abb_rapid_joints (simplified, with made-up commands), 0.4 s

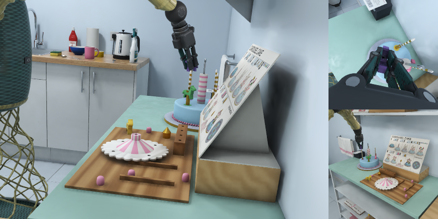R joints 135 8 32 86 -29 -33 -8, 895 37 1079, 34 30 -89, 67 -75 1, 16. Torso joints 610. Base. Camera 852 -1409 1244, -4 97 -25, 100 6 8
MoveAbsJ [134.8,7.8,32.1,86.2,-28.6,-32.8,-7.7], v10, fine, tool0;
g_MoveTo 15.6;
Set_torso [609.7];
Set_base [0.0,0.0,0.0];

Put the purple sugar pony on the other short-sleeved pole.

MoveAbsJ [132.2,6.9,30.5,87.4,-29.1,-28.5,-7.4], v150, fine, tool0;
g_MoveTo 0.2;
